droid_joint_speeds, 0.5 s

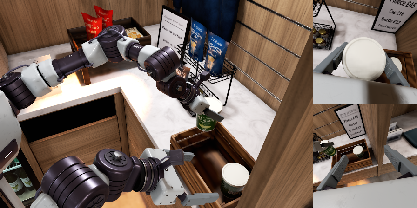R joints 93 12 -54 77 -67 -27 -80, 705 83 351, 66 56 -50, 64 -77 0, 104. L joints 113 44 -105 80 -78 -29 -21, 692 444 240, 58 45 -67, 61 -79 0, 90. Torso joints 793. Camera 721 -264 868, -24 71 -66, 95 33 0

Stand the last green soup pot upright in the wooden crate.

[0.00, -0.01, 0.00, 0.00, -0.01, -0.01, 0.01, 0.00, -0.27, -0.34, -0.27, -0.33, 0.32, -0.01, 0.18, 0.24, -0.001]
